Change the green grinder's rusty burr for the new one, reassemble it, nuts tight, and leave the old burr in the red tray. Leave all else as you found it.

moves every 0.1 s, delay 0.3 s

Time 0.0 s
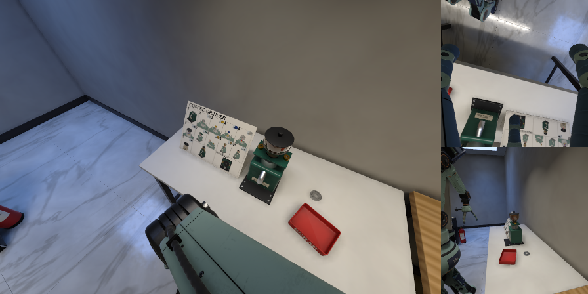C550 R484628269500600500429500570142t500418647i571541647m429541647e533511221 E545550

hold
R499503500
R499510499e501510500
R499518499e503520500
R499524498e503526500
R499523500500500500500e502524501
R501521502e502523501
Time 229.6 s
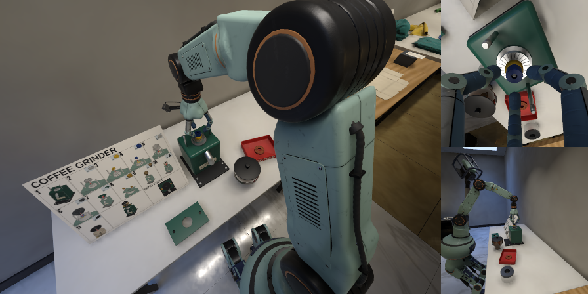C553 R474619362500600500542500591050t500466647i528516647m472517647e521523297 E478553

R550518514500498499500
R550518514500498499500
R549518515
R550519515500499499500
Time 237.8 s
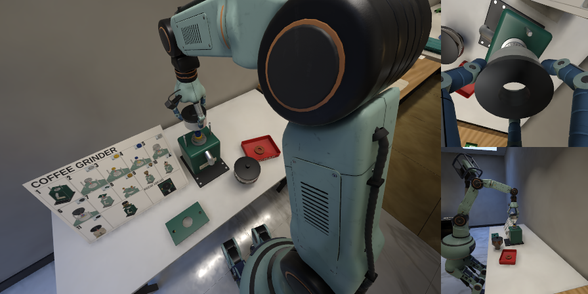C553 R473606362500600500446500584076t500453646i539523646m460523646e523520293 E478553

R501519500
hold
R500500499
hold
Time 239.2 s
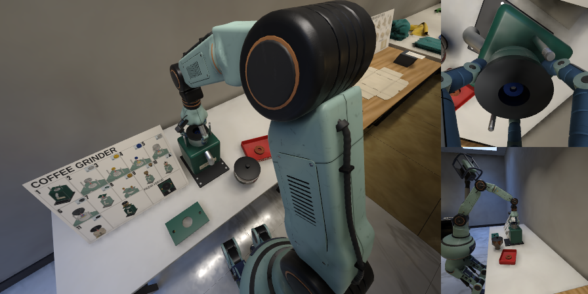C553 R473627362500600500442500582076t500453646i539523646m460523646e519525299 E478553

R500503500
R500503499
hold
R500498500
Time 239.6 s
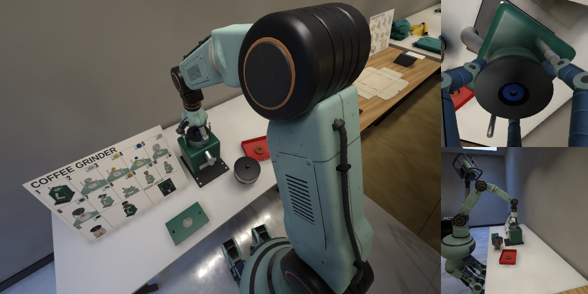C553 R473629362500600500442500582076t500453646i539523646m459523646e519525300 E478553

hold
hold
hold
hold
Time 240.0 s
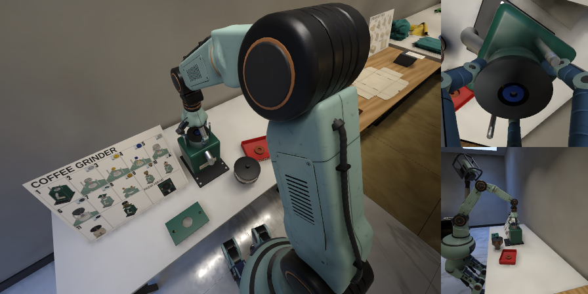C553 R473629362500600500442500582076t500453646i539523646m459523646e519525300 E478553

hold
R500500500500499500500t500517497i481488495m520486495
R500500500500498500500t500505499i494496499m506496499
Rt500499500i501501500m499501500
R500498500t500497500i503502500m497502500
R501489500t500495500i506503500m496503500
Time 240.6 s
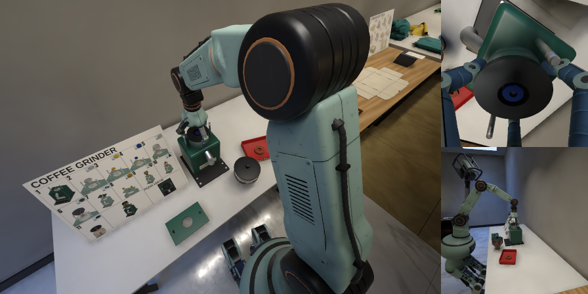C553 R473629362500600500441500581077t500453646i539523646m459523646e519525300 E478553

R501477499t500482500i518510500m485509500
R500462498t500471500i526514500m476514500
R499453495t500474500i526515500m475515500
R497456482i516509499m484510499
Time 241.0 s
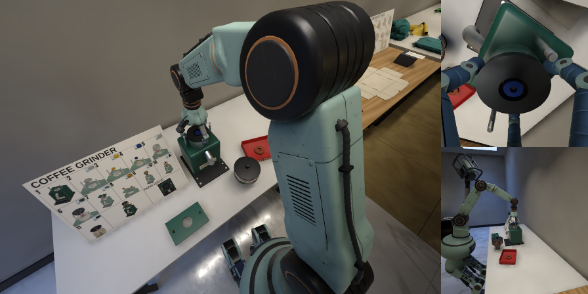C553 R473626362500600500441500581086t500448646i543525646m456525646e519525299 E478553

R494464468t500493499
R491480455t500497500
R490497450t500499500
R490512449
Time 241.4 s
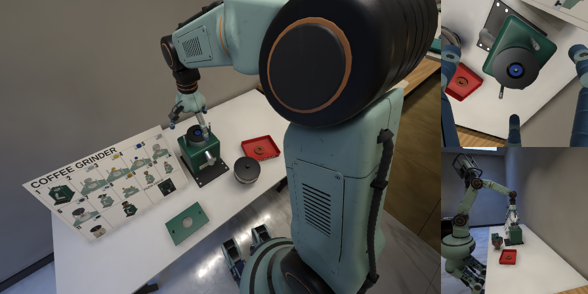C553 R472607356500600500441500581142t500419647i570541647m429541646e523520292 E478553

R491523452
R492533459500501500500
R492540464
R493543468
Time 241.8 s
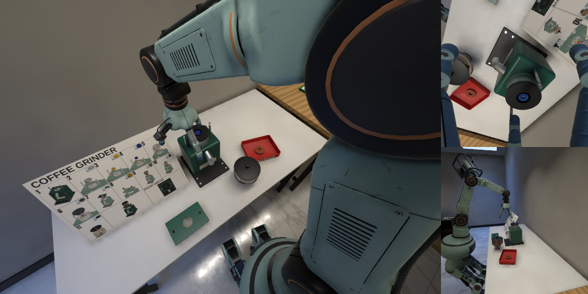C553 R468607335500600500441500581142t500418646i571541646m429541646e528514281 E478553

R494545468
R494545468
R494545469
R494545469
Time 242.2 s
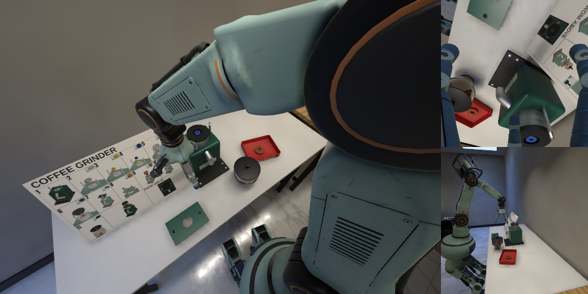C553 R466625320500600501442500581142t500418646i571541646m429541646e527514279 E478553

R494544469
R494544469
R494541471
R495533477499500501500
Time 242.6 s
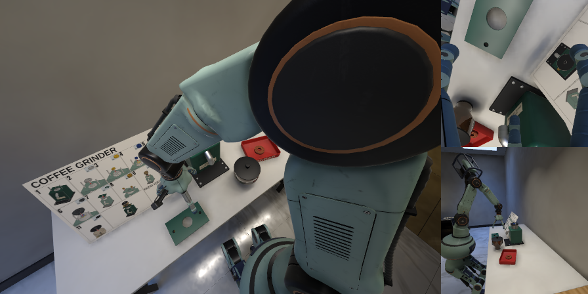C553 R463645306501600501442500581142t500418646i571541646m429541646e518517282 E478553

R497522484
R499512491
hold
hold
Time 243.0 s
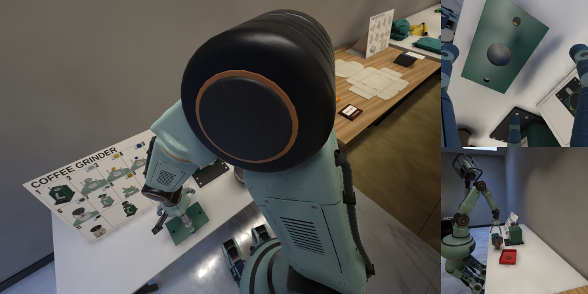C553 R461661295500600500442500581142t500418646i571541646m429541646e506523284 E478553

hold
hold
R501510501
R502520502500499500500
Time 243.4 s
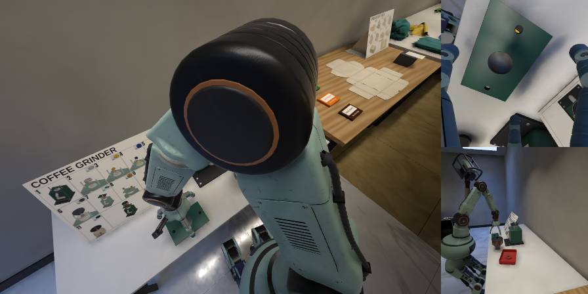C553 R461662293500600500442500581142t500418646i571541646m429541646e504524284 E478553

R501523502
R500520501
R501512500
R501504500
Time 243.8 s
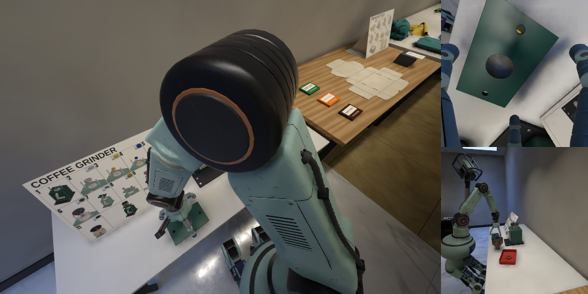C553 R461668294500600500441500581142t500418646i571541646m429541646e501527285 E478553

hold
hold
Rt500506500i495497500m505497500
hold
Rt500505500
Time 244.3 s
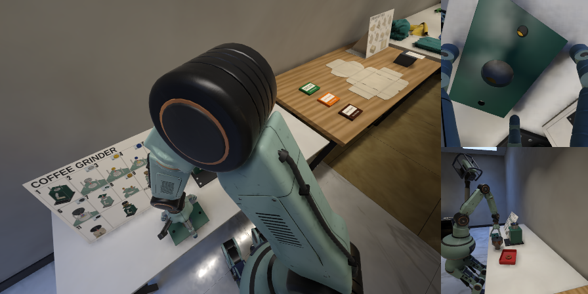C553 R462672294500600500441500581142t500418646i571541646m429541646e497530287 E478553

Rt500499500i496498500m504497500
Ri496498500m504497500
Ri496497500m504497500
Ri496498500m504498500
Ri496498500m504498500
Ri496498500m504498500
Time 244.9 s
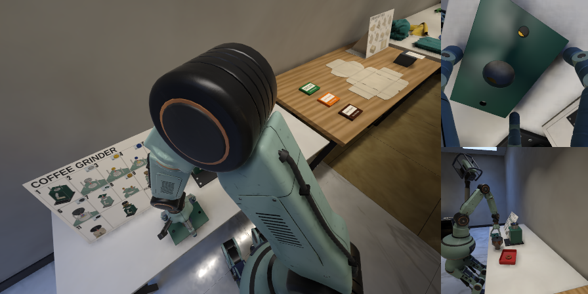C553 R462672294500600500441500581133t500421647i563536647m437536647e497530287 E478553

Ri496498500m504498500
Ri496497500m504498500
Ri496497500m504498500
Ri496497500m504497500
Ri496498500m504497500
Ri495498500m505497500
Ri495498500m505497500
Ri496497500m505497500
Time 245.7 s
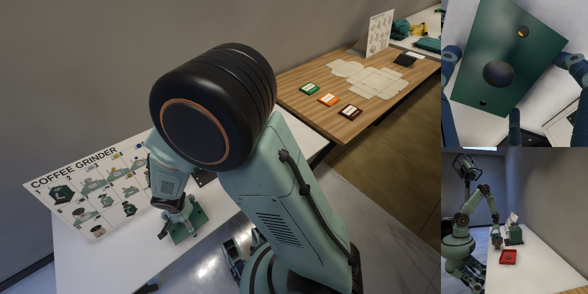C553 R461672294500600500441500581119t500421647i554531647m446531647e497530287 E478553

Ri496497500m505497500
Ri496497500m505497500
Ri496497500m505497500
Ri496497500m500500501
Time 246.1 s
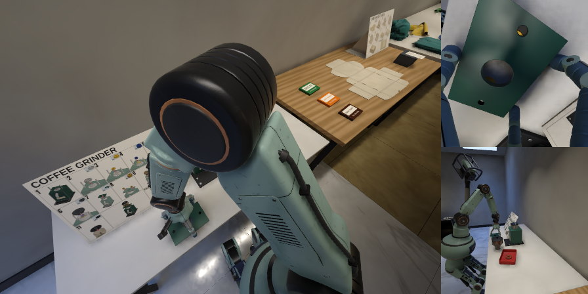C553 R461672294500600500441500581112t500421646i549528647m451528646e497530287 E478553

Ri496497500m499501500
Ri496497500
Ri496497500
Ri496497500
Ri500499500
Rt500515502i494496500m506496500
Rt500520502i488492499m513492499
Rt500523502i483489497m517490498
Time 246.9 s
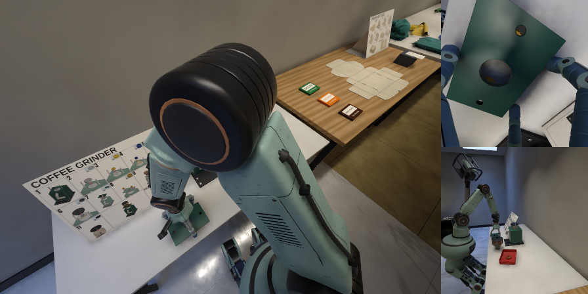C553 R461672294500600500441500581108t500419646i544526647m453527647e497530287 E478553

Ri483486497m515489498
R500495500i486485497m511488498
R500486500i491485498m508487499
R501474505
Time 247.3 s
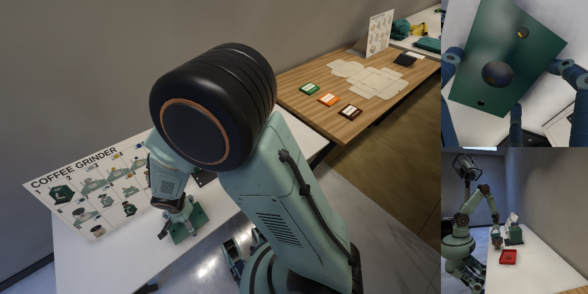C553 R462672294500600500441500581100t500425646i541529647m459527646e497530287 E478553

R502463514
R503457523t500520503i492484498m506487499
R504455529
R504456531
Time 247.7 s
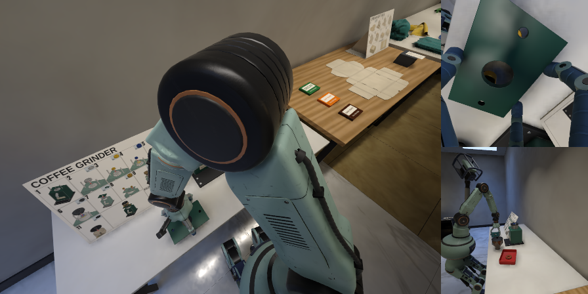C553 R462666295500600500441500581097t500425645i538528646m461527646e502527286 E478553

R504456532i493483498
R504456532
R504457532500501499500
R504456533i494483498m505487498
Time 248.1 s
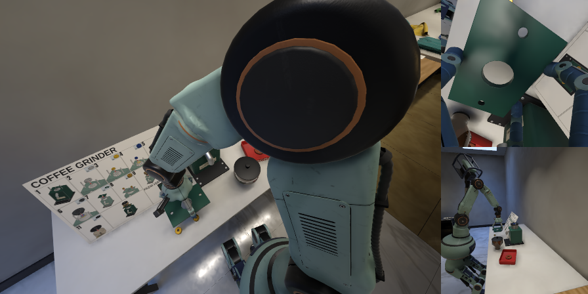C553 R463648306499600500441500581097t500424645i538528646m461527647e515519283 E478553

R504457532
R505458534m504487498
R505460537
R505465541m502487498
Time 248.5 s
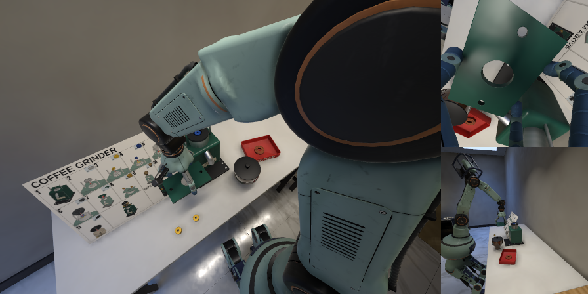C553 R464628320500600499441500581097t500424645i538527646m462527647e524515281 E478553

R506472546
R506479549501501499500
R506486552
R506497549
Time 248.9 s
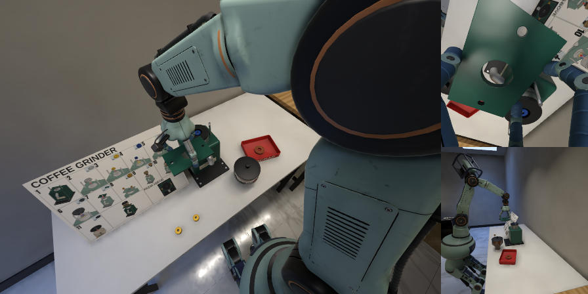C553 R466611336499600499441500581097t500424645i539526647m461526646e526515283 E478553

R506509545
R504518534i495484498m502487499
R502522517
R501518504
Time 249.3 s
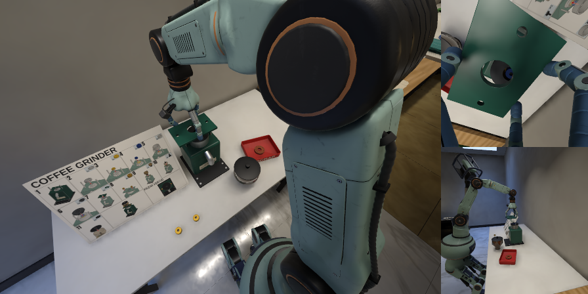C553 R469605358500600500442500581097t500423645i538526647m461526646e522521293 E478553

R500508499
hold
hold
hold
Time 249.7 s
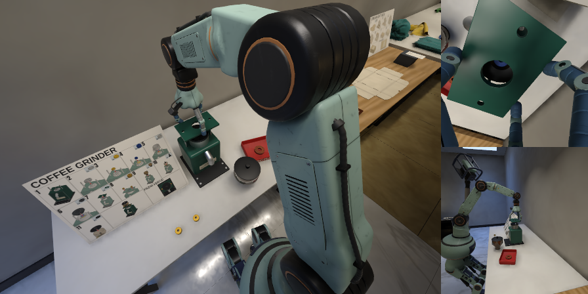C553 R470614367500600500442500581097t500423645i538526647m461526646e519525300 E478553

R499500499
R499501499
hold
hold
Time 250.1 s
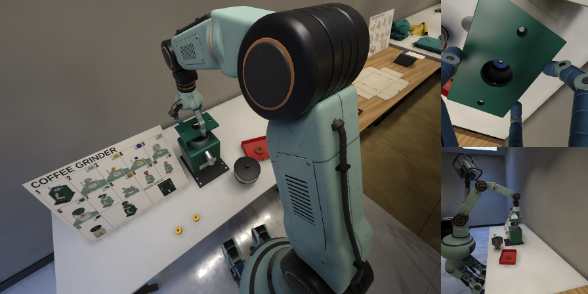C553 R470614367500600500442500581097t500423645i538526647m461526646e519525300 E478553

hold
R500499500499499500500
hold
R500500499
R500501499
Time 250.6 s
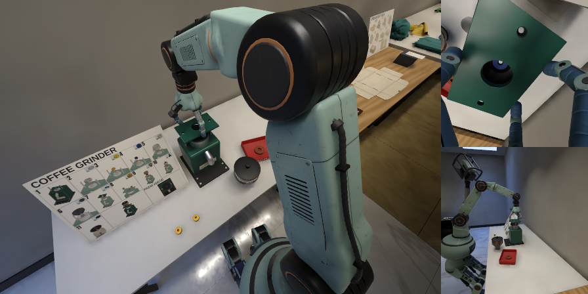C553 R470615367500600500442500581097t500423645i538526647m461526646e519526300 E478553

R500502500t501522504
R500504500
R501504500
R500504500
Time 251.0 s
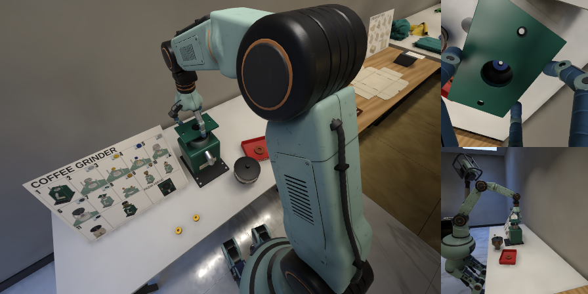C553 R470615367500600500441500581097t500423645i538526647m461526646e518526300 E478553

R500504500
R500505500
R500504500
R500504500
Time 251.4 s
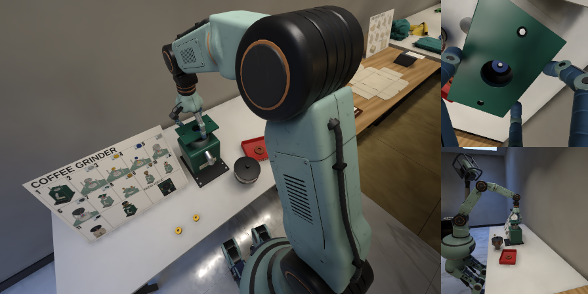C553 R470617367500600500441500581097t500423645i538526647m461526646e518526301 E478553

R500504499
R500504499
R500504500
R500504500
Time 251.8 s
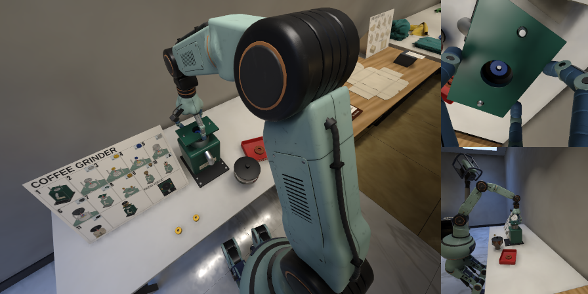C553 R470619367500600500441500581097t500423645i538526647m461526646e518527301 E478553

R500503500
R500499500
hold
hold
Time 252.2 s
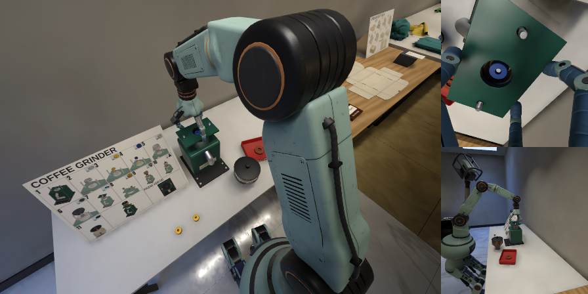C553 R470621367500600500441500581097t500423645i538526646m460525646e517527302 E478553

hold
Rt501523504i495485498m502487499
hold
R500500500t501520503i495487498m502490499
R500500500500499500500t500508502i498495500m501496500
R500500500500498500500t500499500i501500500m499500500
R500500500500498500500t500497500i503501500m498501500
Rt500496499i505502500m496502500
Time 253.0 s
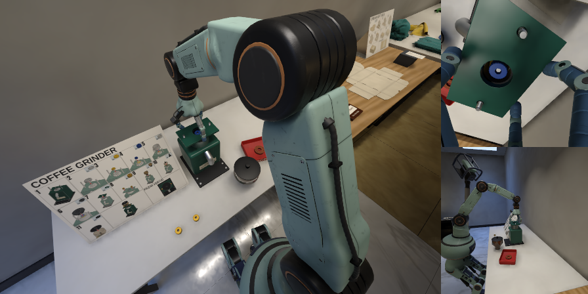C553 R470621367500600500441500581097t500423645i538526646m460525646e517527302 E478553

Rt500493500i523510500m479510500
Rt500493500i535515498m472514500
R500494500t500497501i527511498m477511499
R500486500t500503502i511504499m489505499
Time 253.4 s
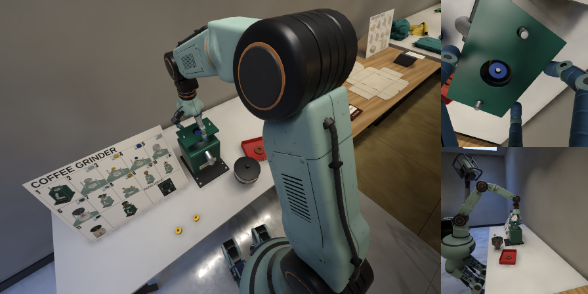C553 R470621367500600500439500580103t500420644i540528646m459527646e518527301 E478553

R500488500t500507502
Rt500507501
R500500500
Ri499499500
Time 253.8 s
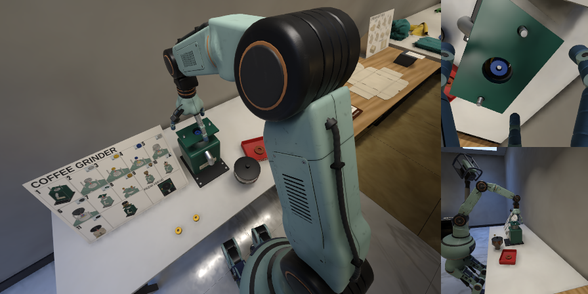C553 R470618367500600500439500580142t500414645i570541646m433539646e518526301 E478553

Rt500504500i497498500m503498500
R501492496t500512500i489494500m511493500
R501483491t500512500i489494500
R501483475500499500500t500510500i490494500m510494500
R501490457t500506500i490494500m510494500
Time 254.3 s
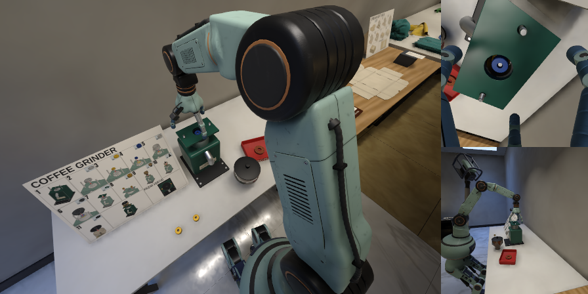C553 R470617367500600500439500580139t500422646i567539646m433539646e518526301 E478553

R501496447500499500500t500504500i490494500m511494500
R501499445500498500500t500504500i490494500m511494500
R501503444t500506500i490494500m511494500
R502508446499499500500t500508500i490494500m511494500
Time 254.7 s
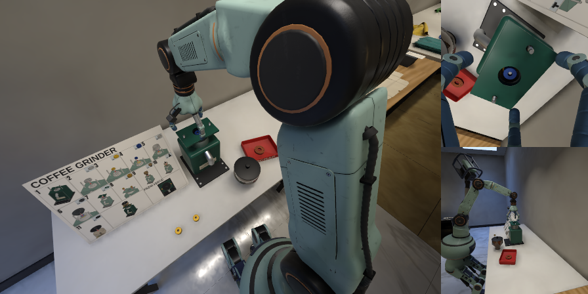C553 R470611356500600500439500579111t500436647i555532647m446531647e522520292 E478553

R502515447499499500500t500509500i490494500m510494500
R501521448499498500500t500509500i490494500m510494500
R501528452t500509500i490494500m510494500
R501534457499499500500t500511500i490494500m510494500
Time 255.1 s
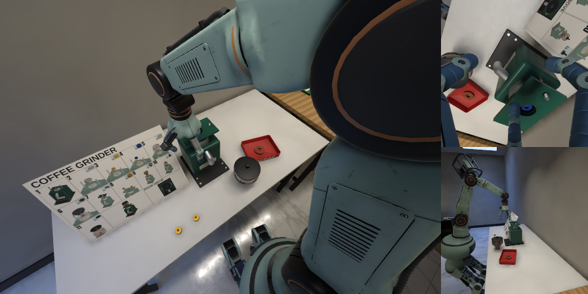C553 R471613332500600501437499578087t500442647i543525647m459524647e530513279 E478553

R500540463499499500500t500512500i490494500m510494500
R500545468499498500500t500512500i491495500m504497500
R500549474t500512500i496497500m504497500
R500551480500499501500t500512500i496498500m503498500
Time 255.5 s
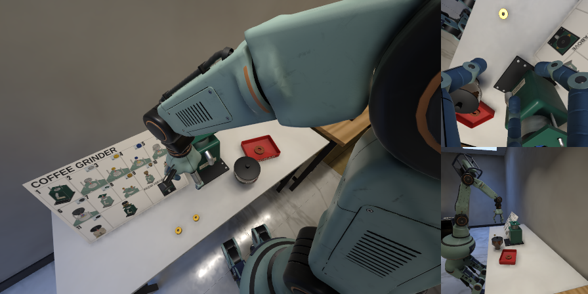C553 R472624312500600501435500576062t500454647i531518647m470517647e533511274 E478553

R500552483500499501500t500501499i497498499m504498499
R500550485499498501500t500504498i491495497m509495497
R501541488t500501500i499499500m501500500
R501530492t500507499i495497498m505497498
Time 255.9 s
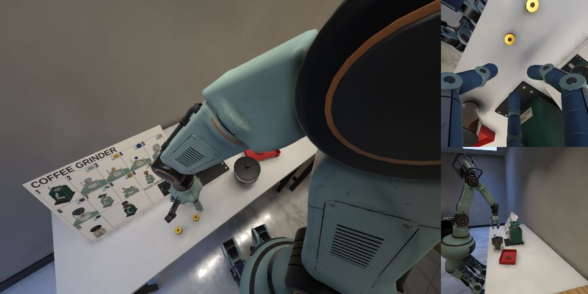C553 R472645300500600501434500575041t500469647i524514647m476513647e522515279 E478553

R500516496t500510498i492495497m508496497
R500506498t500500501i503502501m497502501
Rt500499501
Rt500497502
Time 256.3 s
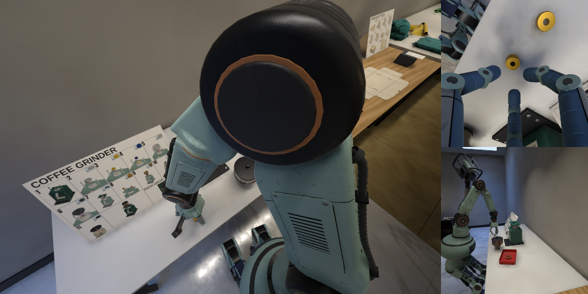C553 R473664294500600500433500574032t500472646i519511646m481511645e509522285 E478553

hold
R501508500
R501517499
R501522499
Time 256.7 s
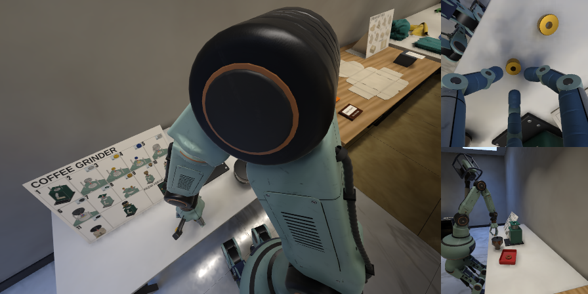C553 R472665294500600500433500574033t500474646i521512646m479512646e508523285 E478553

R500522500
R500514500
hold
R501500500
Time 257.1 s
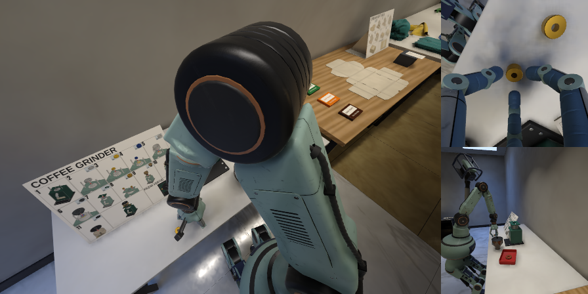C553 R473671294500600500433500574035t500474647i522513646m478513646e503527288 E478553

hold
Rt500504500i497499500m503499500
Rt500505500i496498500m504498500
R500500501t500505500
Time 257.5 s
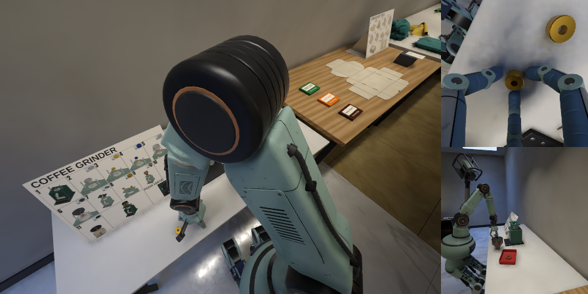C553 R473675294500600500433500574035t500474647i522513646m478513646e500529289 E478553

Rt500505500i496497500m504497500
Rt500505500i496497500m504497500
Rt500501500i499499500
Rt500499500i501500500m504498500
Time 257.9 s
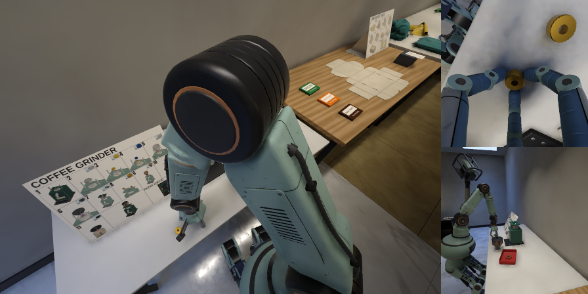C553 R473675294500600500433500574027t500479647i519511646m481511646e500529289 E478553

Rt500505498i494496497m506497497
Rt500512495i486492493m512493493
Rt500514494i484491492m513493492
hold
